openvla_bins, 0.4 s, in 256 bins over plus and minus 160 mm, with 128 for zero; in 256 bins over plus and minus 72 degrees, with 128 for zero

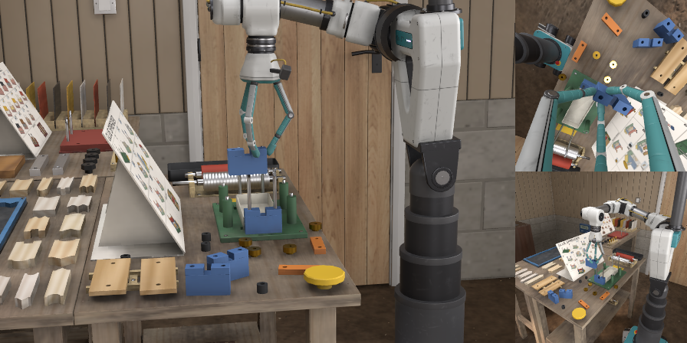R 5 -43 1777, -1 97 22, -99 2 -11, 23, tips 0 -17 198, 16 9 198, -16 9 199. Base. Camera 588, -2 -97 -24

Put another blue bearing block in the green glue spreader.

128 105 198 128 127 130 12 128 128 128 128 128 128 129 129 128 128 128 128
